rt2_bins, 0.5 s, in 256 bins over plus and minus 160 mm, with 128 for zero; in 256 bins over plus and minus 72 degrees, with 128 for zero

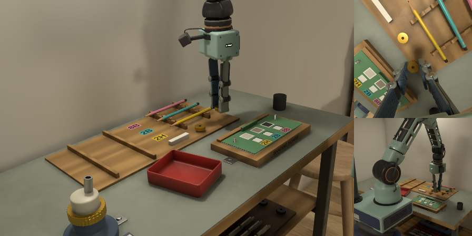R 490 -10 69, -1 0 -100, 93 -36 0, 26. Base. Camera -62 663 396, 67 -63 -39, -70 -71 -6

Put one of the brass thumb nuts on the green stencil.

0 95 148 140 129 128 201 229 128 128 128
